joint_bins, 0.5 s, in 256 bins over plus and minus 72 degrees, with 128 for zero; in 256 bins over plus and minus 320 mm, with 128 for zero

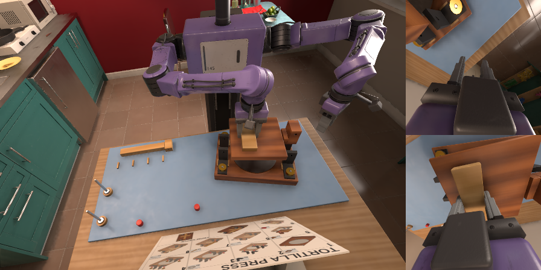R joints 93 4 100 74 45 127 28, 497 62 181, 0 -1 -100, 4 100 -1, 48. L joints 131 69 56 109 -41 -109 -68, 465 336 167, 0 0 -100, -65 76 0, 38. Torso joints 767. Base. Camera 950 -42 709, -65 -8 -76, -1 100 -9

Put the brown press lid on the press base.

125 127 128 129 126 126 135 102 128 128 128 128 128 128 128 103 128 128 128 128
